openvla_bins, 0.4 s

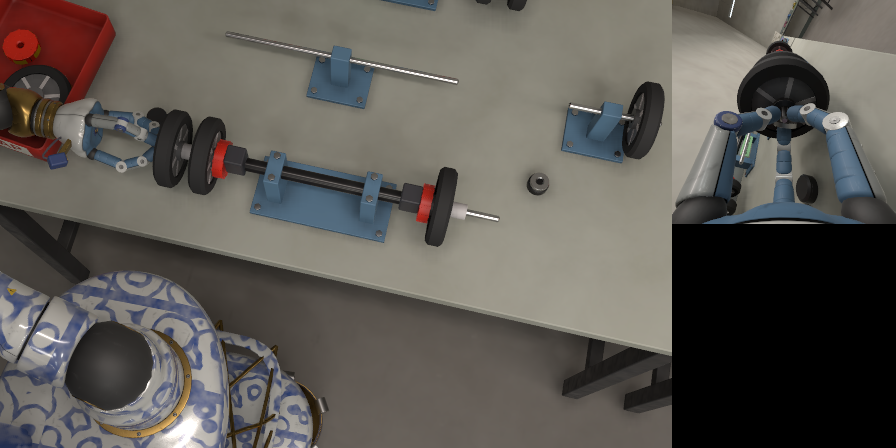R -282 -125 1308, 97 23 -1, -6 29 96, 13, tips 0 -13 144, 11 7 145, -15 9 145. Base. Camera 1293, 0 -30 -95

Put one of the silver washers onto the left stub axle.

128 128 128 128 128 128 26 128 126 128 131 130 128 124 131 129 128 128 128
